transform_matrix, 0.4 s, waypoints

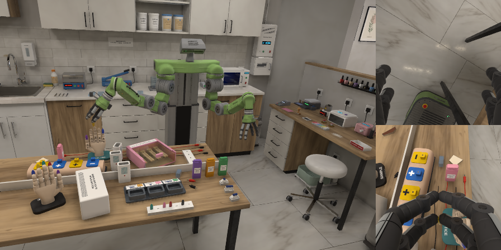R 427 -714 291, 5 -63 -78, -100 -6 -1, 0, tips 19 -5 146, 18 8 146, -18 7 146, -18 -8 146. L 542 285 140, 27 2 -96, 45 -89 10, 126, tips 18 74 147, 18 -74 147, -18 -74 147, -18 74 147. Base. Camera 1891 -611 836, -88 29 -38, 30 95 5
right matrix: 0.035 -0.998 0.048 0.427 -0.776 -0.057 -0.628 -0.714 0.629 -0.015 -0.777 0.291; gripper: 0.000; thumb: 0.019 -0.005 0.146; index: 0.018 0.008 0.146; middle: -0.018 0.007 0.146; ring: -0.018 -0.008 0.146
left matrix: 0.855 0.446 0.265 0.542 0.457 -0.889 0.020 0.285 0.245 0.104 -0.964 0.140; gripper: 0.126; thumb: 0.018 0.074 0.147; index: 0.018 -0.074 0.147; middle: -0.018 -0.074 0.147; ring: -0.018 0.074 0.147
base: 0.000 0.000 0.000

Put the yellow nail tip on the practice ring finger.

right matrix: 0.035 -0.998 0.046 0.427 -0.778 -0.056 -0.626 -0.715 0.627 -0.014 -0.779 0.291; thumb: 0.019 -0.002 0.145; index: 0.018 0.003 0.144; middle: -0.018 0.003 0.145; ring: -0.018 -0.003 0.144
left matrix: 0.855 0.446 0.266 0.542 0.457 -0.889 0.022 0.284 0.246 0.103 -0.964 0.140
base: 0.001 0.038 -0.077
